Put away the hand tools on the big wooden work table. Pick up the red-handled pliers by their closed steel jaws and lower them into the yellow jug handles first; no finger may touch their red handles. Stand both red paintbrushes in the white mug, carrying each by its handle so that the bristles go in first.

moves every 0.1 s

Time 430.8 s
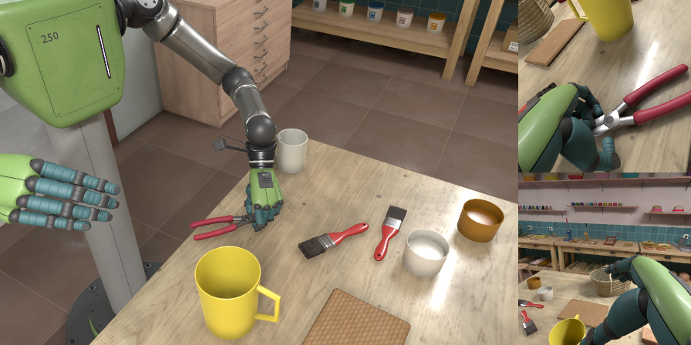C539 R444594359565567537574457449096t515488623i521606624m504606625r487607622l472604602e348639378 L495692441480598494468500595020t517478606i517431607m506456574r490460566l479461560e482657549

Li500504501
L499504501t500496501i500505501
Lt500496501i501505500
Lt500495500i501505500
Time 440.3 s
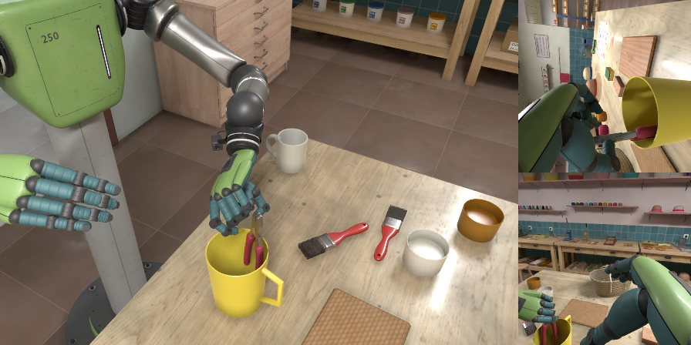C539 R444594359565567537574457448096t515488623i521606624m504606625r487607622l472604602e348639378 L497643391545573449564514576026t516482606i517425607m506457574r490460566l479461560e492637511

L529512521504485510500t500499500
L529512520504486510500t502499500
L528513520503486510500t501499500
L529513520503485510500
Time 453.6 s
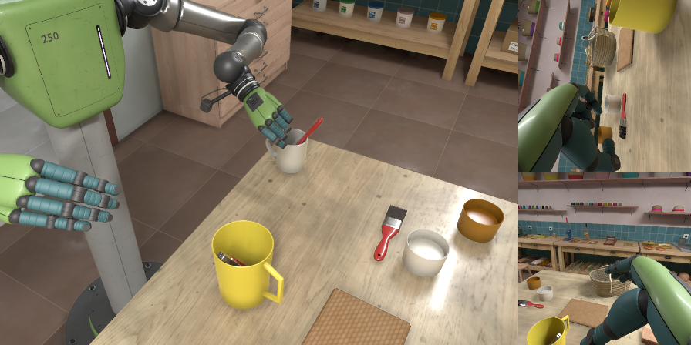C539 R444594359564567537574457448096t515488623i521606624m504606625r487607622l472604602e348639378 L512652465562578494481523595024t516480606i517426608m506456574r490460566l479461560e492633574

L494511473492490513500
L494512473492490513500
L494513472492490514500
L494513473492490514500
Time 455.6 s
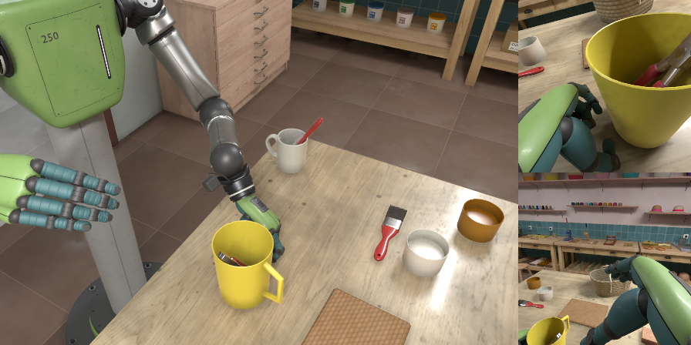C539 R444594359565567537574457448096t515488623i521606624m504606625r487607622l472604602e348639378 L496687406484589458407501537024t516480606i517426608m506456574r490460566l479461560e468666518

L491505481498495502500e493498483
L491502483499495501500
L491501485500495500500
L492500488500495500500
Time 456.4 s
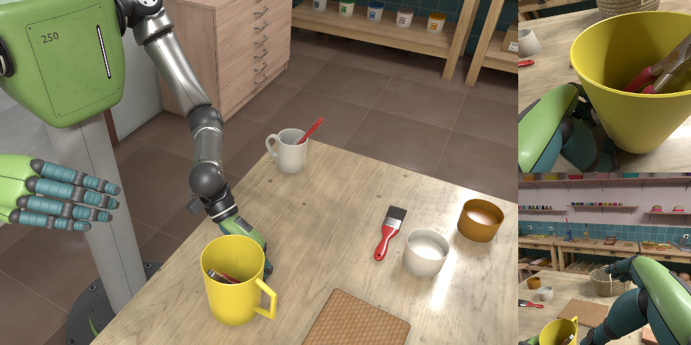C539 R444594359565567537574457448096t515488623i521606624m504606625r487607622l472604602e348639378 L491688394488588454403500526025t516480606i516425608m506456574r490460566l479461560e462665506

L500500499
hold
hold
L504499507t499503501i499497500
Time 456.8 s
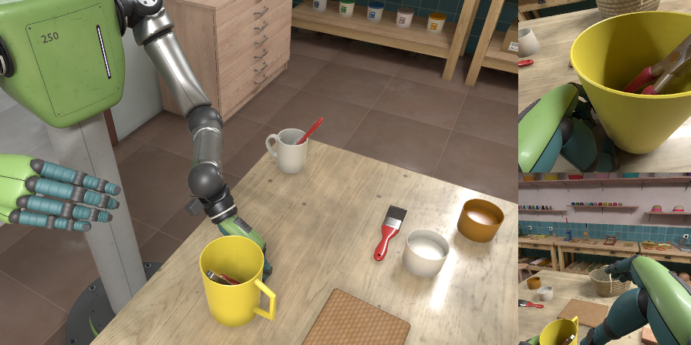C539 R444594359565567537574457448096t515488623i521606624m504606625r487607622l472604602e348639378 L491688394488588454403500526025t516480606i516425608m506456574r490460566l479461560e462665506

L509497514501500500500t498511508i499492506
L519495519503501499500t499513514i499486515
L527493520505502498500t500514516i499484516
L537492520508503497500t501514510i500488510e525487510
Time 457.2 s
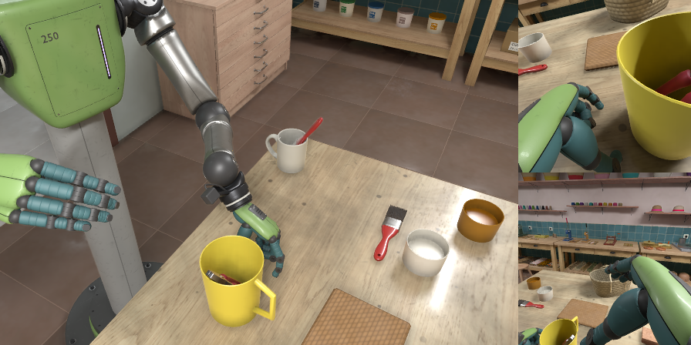C539 R444594359565567537574457448096t515488623i521606624m504606625r487607622l472604602e348639378 L500685403489591460404501527049t515496622i515408624m506456574r490460566l479461560e466664511

L544490519510504496500t501510505
L549489517511504496500t501505501i500496500
L549489515511505496500t500503500i500497500
L550488515511505495500t499502500
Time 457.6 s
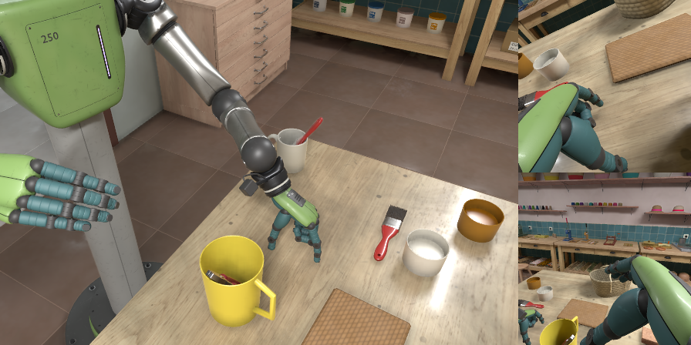C539 R444594359565567537574457448096t515488623i521606624m504606625r487607622l472604602e348639378 L521681411493597476406501534060t516504624i515402625m506456574r490460566l479461560e478655512

L550487515511505495500
L551487515512505495500
L550489514512505496500
L547493514511504496500
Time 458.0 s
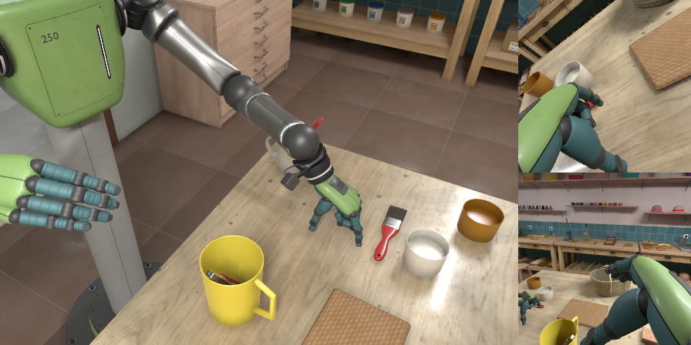C539 R444594359565567537574457448096t515488623i521606624m504606625r487607622l472604602e348639378 L544676419498600494409500542061t515505624i515402625m506456574r490460566l479461560e487643509

L545497514510504495500
L536503511508504496500
L527509509506503497500
L516513505503501498500
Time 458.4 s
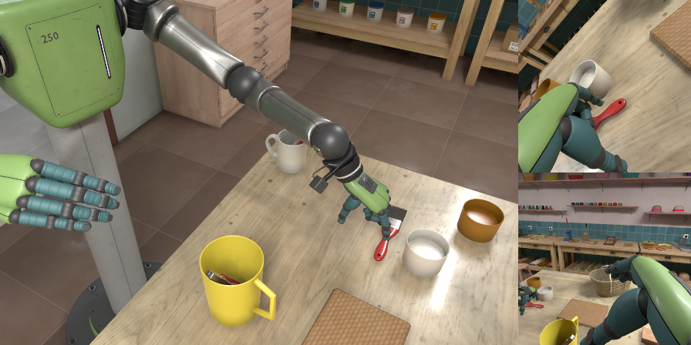C539 R444594359565567537574457448096t515488623i521606624m504606625r487607622l472604602e348639378 L558678424502600505411500546061t515505624i515402625m506456574r490460566l479461560e490635505

L507513502502500499500
L502507500
L501502500500500499500
hold
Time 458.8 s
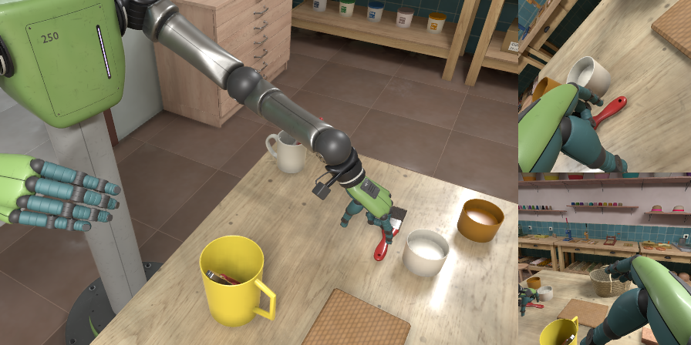C539 R444594359565567537574457449096t515488623i521606624m504606625r487607622l472604602e348639378 L560681424503600506411500546061t515505624i515402625m506456574r490460566l479461560e490635504

hold
L502501498
L505503497
L506505495
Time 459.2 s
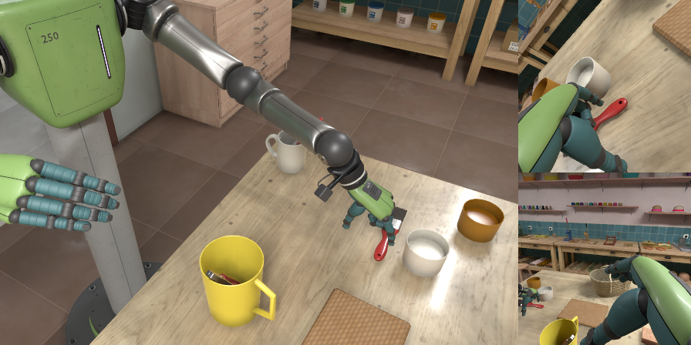C539 R444594359565567537574457448096t515488623i521606624m504606625r487607622l472604602e348639378 L561682423503600506411500546061t515505624i515402625m506456574r490460566l479461560e489634502

L506508495
L504509497
L501509499500501500500
L498507501500503500500
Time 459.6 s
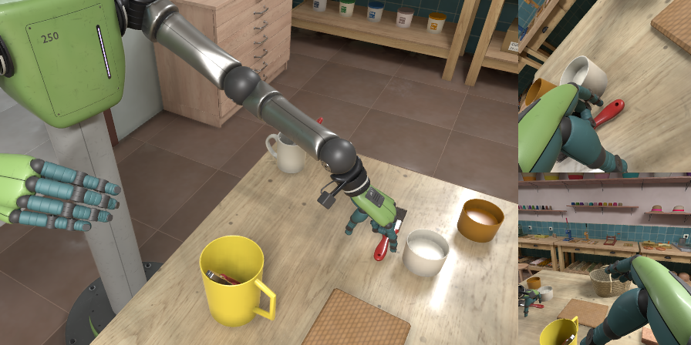C539 R444594359565567537574457448096t515488623i521606624m504606625r487607622l472604602e348639378 L562686422503600506412500547061t515505624i515402625m506456574r490460566l479461560e488632499

L495505505500505500500
L492503509500508500500e506513523
L489502511500511500500e507513528
L489500513499514500500
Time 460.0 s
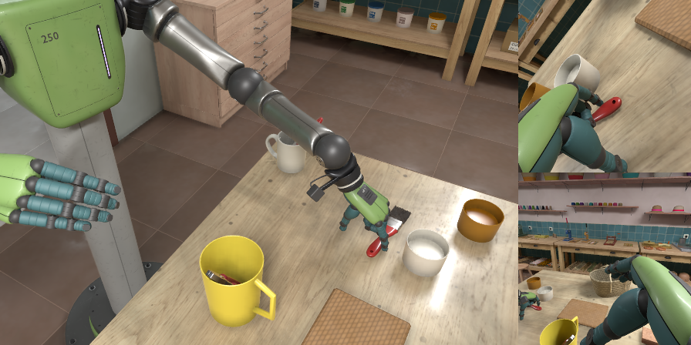C539 R444594359565567537574457449096t515488623i521606624m504606625r487607622l472604602e348639378 L558687426505600506419500559061t515505624i515402625m506456574r490460566l479461560e490637507

L490500514499515501500
L491500514500515501500
L492500513500514500500
L495500510500511500500
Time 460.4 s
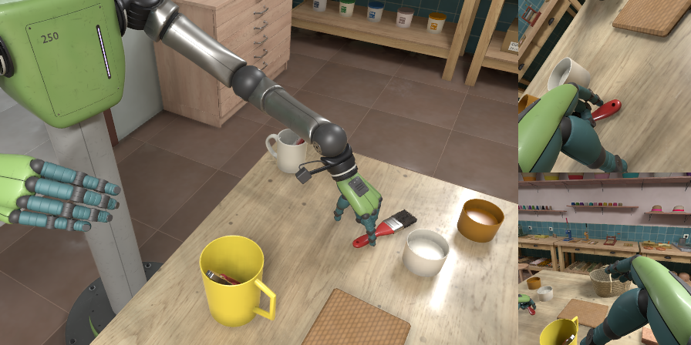C539 R444594359565567537574457448096t515488623i521606624m504606625r487607622l472604602e348639378 L554687432506600505434500575061t515505624i515402625m506456574r490460566l479461560e492641519

L497500508500507501500
L498500504500504501500
L499500501
hold
hold
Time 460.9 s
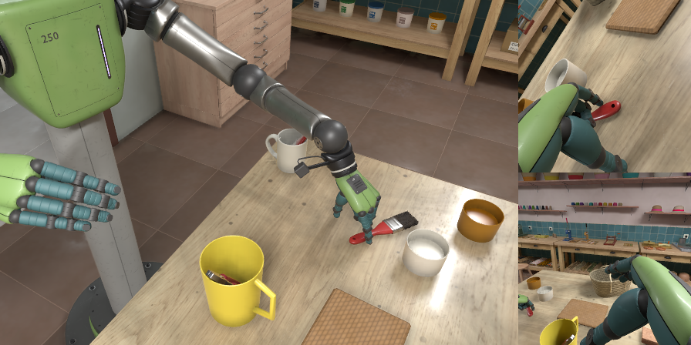C539 R444594359565567537574457448096t515488623i521606624m504606625r487607622l472604602e348639378 L554686433505600504438500579061t515505624i515402625m506456574r490460566l479461560e492642522

L502500498500502499500t500498500i500503500
L505499496501504497500t500492500i500509499
L507498494503506496500t500490497i500512493
L508497492503509495500t500489492i500512488
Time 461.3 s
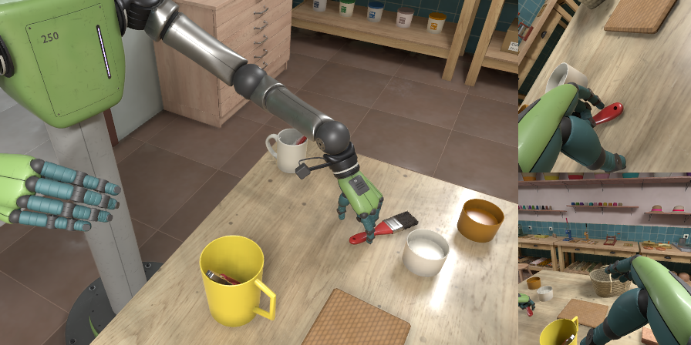C539 R444594359565567537574457448096t515488623i521606624m504606625r487607622l472604602e348639378 L556686432509599506443500582049t515498624i515411624m506456574r490460566l479461560e493640520

L509497491503510495500t500489486i501511484
L510497492503509495500t501490485i501510489
L507498493502507496500t501490489i501503494
L505498495502505497500t500495494i500503498
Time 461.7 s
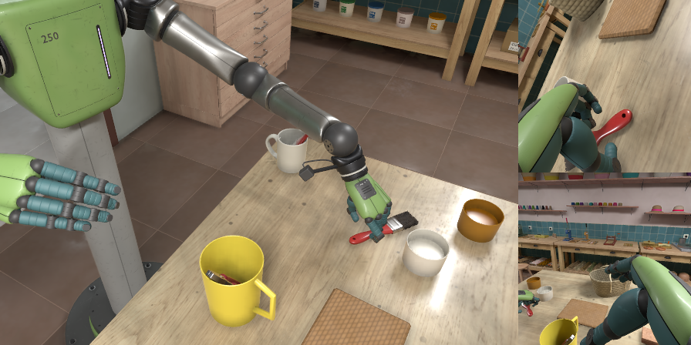C539 R444594359565567537574457448096t515488623i521606624m504606625r487607622l472604602e348639378 L560685428517598509454500589029t516484608i516424608m506456574r490460566l479461560e493637515

L503499498501503498500t500497498
Li500504500
Lt500497500i501505499m500500498r500500498l500500498
Lt500499500i500501500m500500501r501500500l500500499
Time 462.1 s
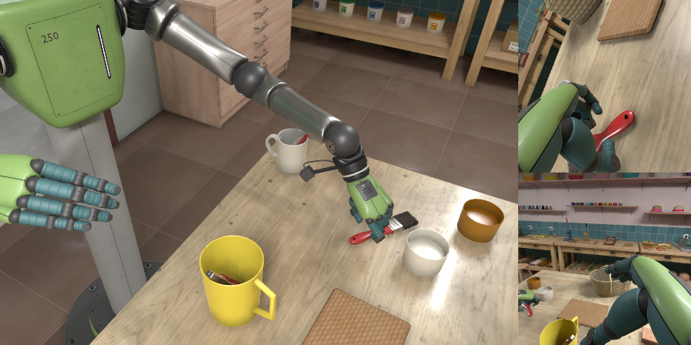C539 R444594359565567537574457449096t515488623i521606624m504606625r487607622l472604602e348639378 L561684428519598509457500590024t516481606i517427607m506456574r490460566l479461559e493636514

L500501500i500498500m500500501r500500501l500500501
L499504499r500500501l500500501
L498509499
L497512499
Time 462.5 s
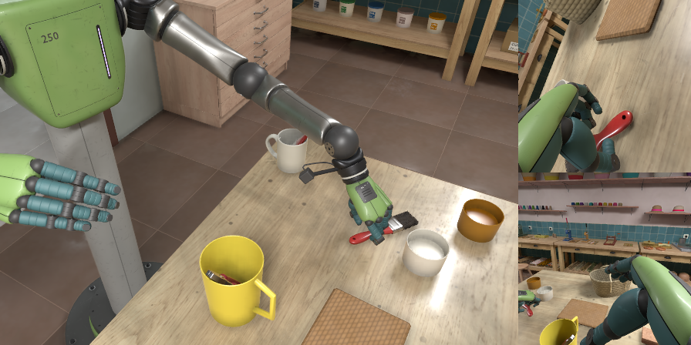C539 R444594359565567537574457448096t515488623i521606624m504606625r487607622l472604602e348639378 L560686428519598509457500590024t516480606i517426607m506456574r490460566l479461560e493637513

L497513499
L498512499
L499509500
L500505500
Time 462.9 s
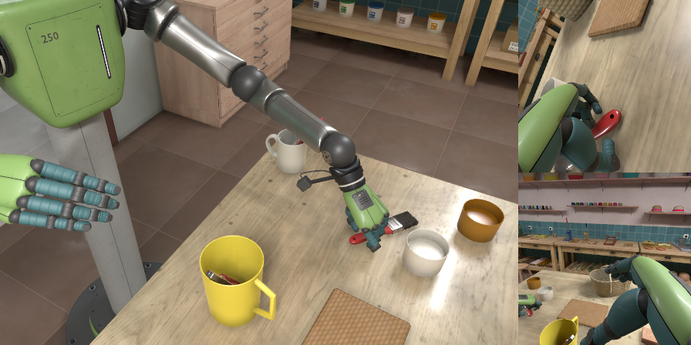C539 R444594359565567537574457448096t515488623i521606624m504606625r487607622l472604602e348639378 L560691427519598509457500590024t516480606i517426607m506456574r490460566l478461560e492638513

hold
hold
Lt501498500i500502501
Lt501496500i500504501
hold
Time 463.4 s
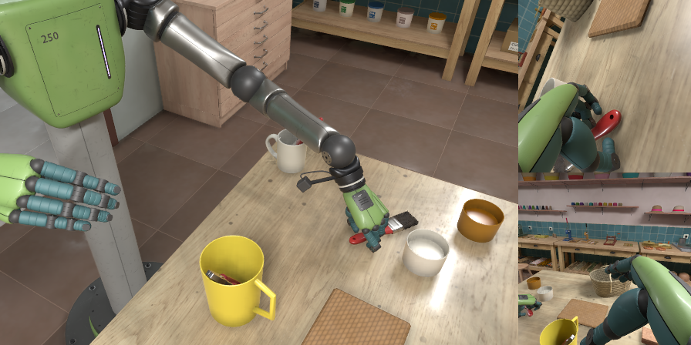C539 R444594359565567537574457448096t515488623i521606624m504606625r487607622l472604602e348639378 L560691427519598509457501590022t517479606i517427607m506456574r490460566l478461560e491638512

L500502501t500496500i500504501
Lt500497500i500504501
Li500504501
Lt501498500i501505500
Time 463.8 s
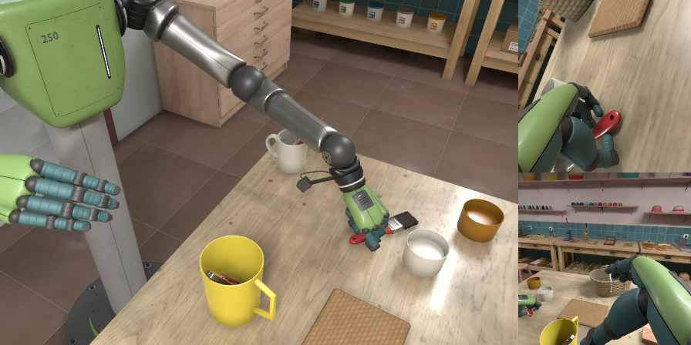C539 R444594359565567537574457448096t515488623i521606624m504606625r487607622l472604602e348639378 L560691427519598508457501590016t517475606i517432607m506456574r490460566l478461560e491638512

Lt501498500i501505500
Lt500497500i500505500
Lt500497500i500504501
Lt500500499i500501500
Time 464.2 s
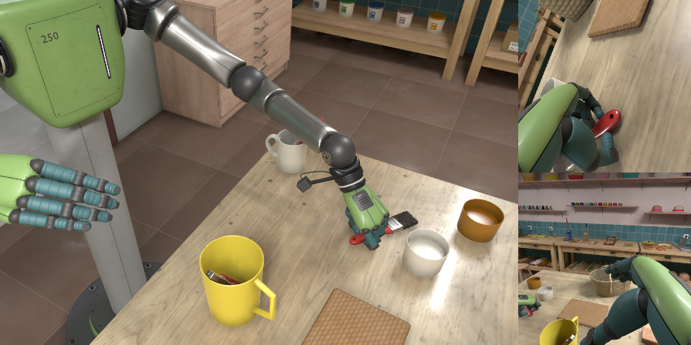C539 R444594359565567537574457449096t515488623i521606624m504606625r487607622l472604602e348639378 L560691427519598509457501590011t517473607i518436607m506456574r490460566l478461560e491638512

Lt500495498i501505498m500500497r500500497l500500498
Lt501491496i502509496l501500497
Lt501490496i502509496m500500497r500500497
Lt501489496i502511496m500500497r500500497l501499497
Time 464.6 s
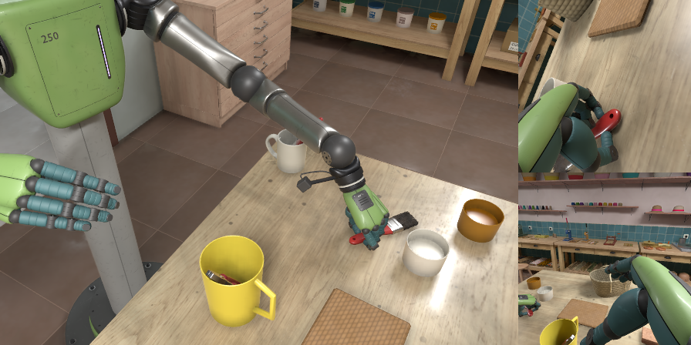C539 R444594359565567537574457449096t515488623i521606624m504606625r487607622l472604602e348639378 L560691427519598509457500590009t517471606i518437607m506456572r490460563l479461557e491638512

L500499501500500501500m500500497r500500497
L499495500500500502500m500500497r500500497l501499498
L499488499498500504500m500500497r500500497l500500498
L497483498497500507500
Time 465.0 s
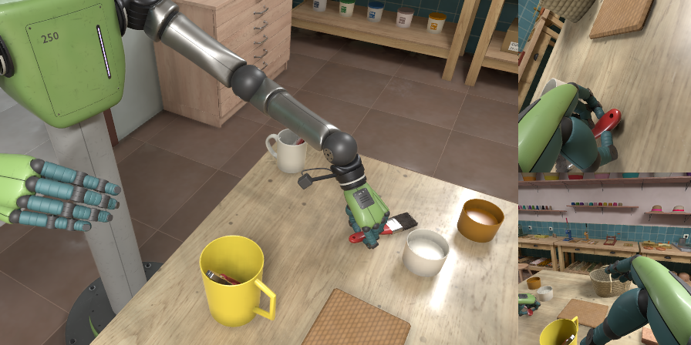C539 R444594359565567537574457448096t515488623i521606624m504606625r487607622l472604602e348639378 L559689427516598507457500590009t517470606i518437608m506456568r490460560l479460554e492637513

L496480498495500511500m500500497r500499497l500500498
L494477497494500514500
L494475497493500516500m500500497l500499498
L493475497492500517500
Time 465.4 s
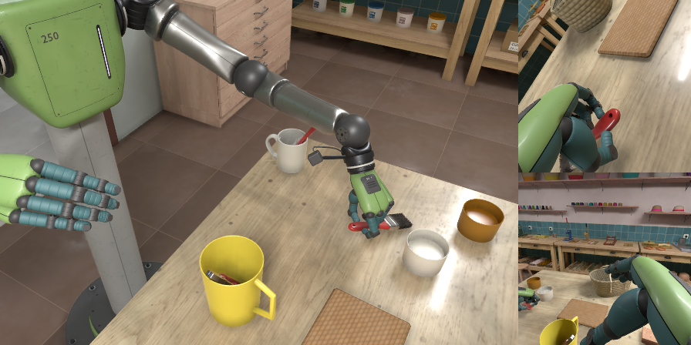C539 R444594359565567537574457448096t515488623i521606624m504606625r487607622l472604602e348639378 L556679425496600498457500590009t517470606i518437608m506456565r490459557l479460552e494633512

L493476499492498515500i501512494m500499498r499499499
L494476500492495512500
L495476503492491509500
L494475506492488506500i502512494r500498499l500499500
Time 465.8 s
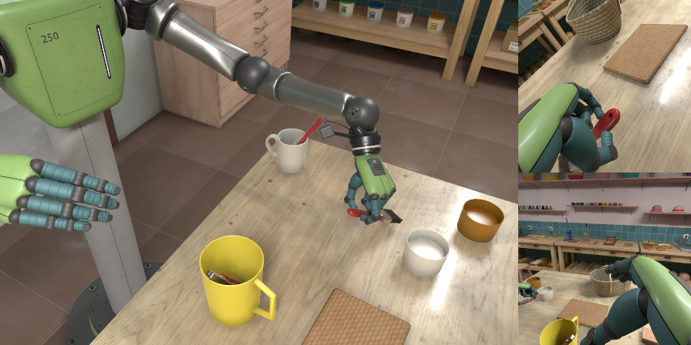C539 R444594359565567537574457448096t515488623i521606624m504606625r487607622l472604602e348639378 L553668425479596484450503586009t518470606i518437608m506455563r490458557l478459551e495633514

L494475509493485502500e503513531
L494475510493483500500
L492476512492482500500
L491477513492483500500
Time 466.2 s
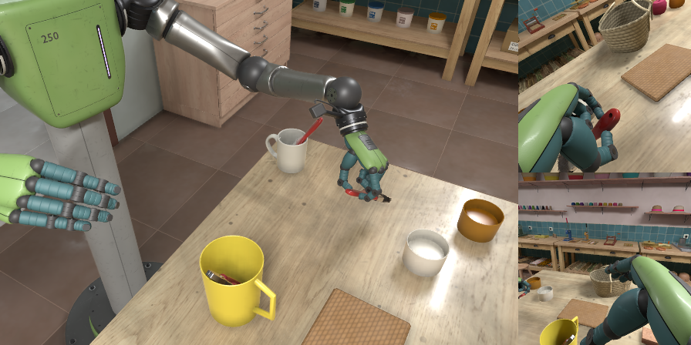C539 R444594359565567537574457449096t515488623i521606624m504606625r487607622l472604602e348639378 L550657429483593469430511571009t518470606i518437608m506455563r490457556l478458551e495639528

L490477515493482500500
L489478515493482500500
L489480516493483500500
L488481517493482501500
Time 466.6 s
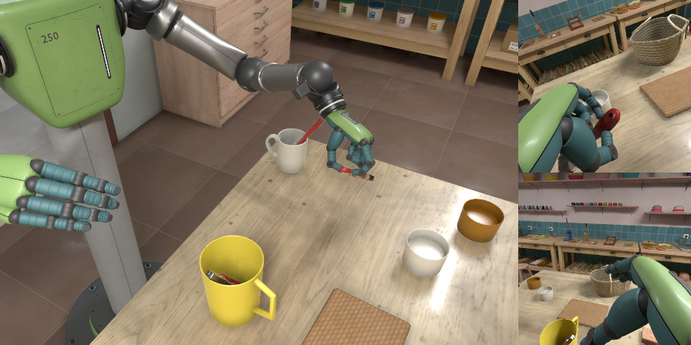C539 R444594359565567537574457448096t515488623i521606624m504606625r487607622l472604602e348639378 L545647435494589455414519548009t518470606i518437608m506455563r490457556l478458551e493645538

L487481518493482501500
L486483518493483500500
L486483518493482500500
L486484518493482500500
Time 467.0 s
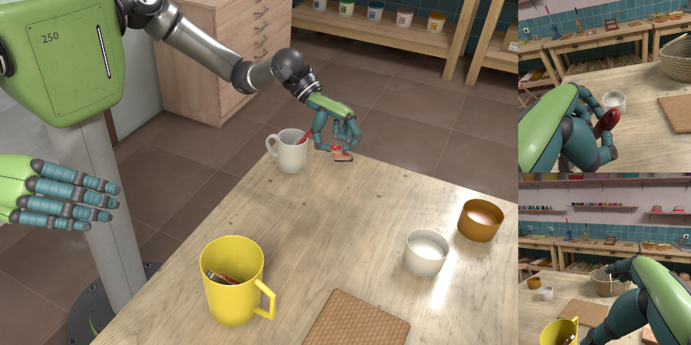C539 R444594359565567537574457449096t515488623i521606624m504606625r487607622l472604602e348639378 L539639443508583445405523521009t518470606i518437608m506455563r490457556l478458551e489650543

L485486519493483500500
L486487520494483500500
L485487520494482500500
L485487520493482500500
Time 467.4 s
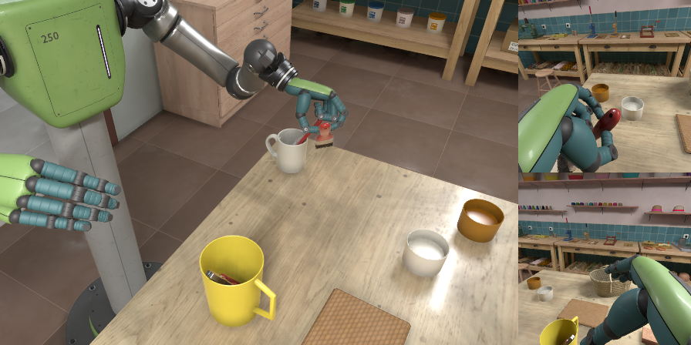C539 R444594359565567537574457449096t515488623i521606624m504606625r487607622l472604602e348639378 L533632451524577441403524492009t518470606i518437608m506455563r490457556l478458551e484655544

L485488521493482500500
L486490521494482501500
L486491520494483501500e495505493
L486492521494483500500
